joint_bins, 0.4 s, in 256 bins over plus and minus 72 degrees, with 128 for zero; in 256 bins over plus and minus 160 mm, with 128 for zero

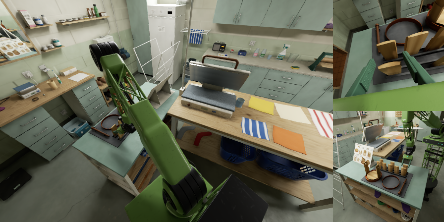R joints 4 58 139 -23 -69 -8, 754 39 129, 73 31 -61, 39 -92 0, 72. Torso joints 887. Base. Camera 3 141 952, 54 -47 -70, -66 -75 0

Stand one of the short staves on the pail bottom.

128 131 127 128 126 127 120 128 128 128 128
